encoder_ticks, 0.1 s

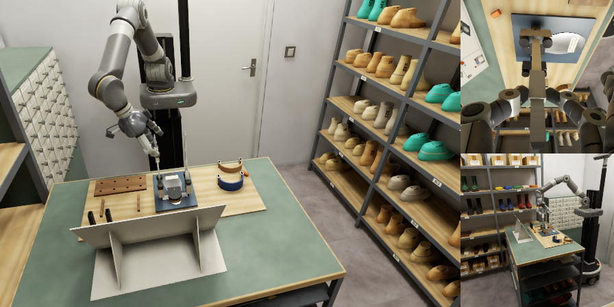R joints 21 36 4 84 -1 85 129, 638 -69 267, -4 44 -89, -100 0 4, 20, tips 0 -23 175, 30 97 176, 0 20 177, -30 98 175. Torso joints 862. Base. Camera 1594 -71 858, -80 25 -55, 27 96 4
2284,2458,2093,3007,2032,3019,3512,20,0,-23,175,30,97,176,0,20,177,-30,98,175,862,0,0,2048

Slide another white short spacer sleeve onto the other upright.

2335,2504,2117,3000,2085,3039,3439,5,0,-16,173,30,97,176,0,8,173,-30,98,175,863,0,0,2048
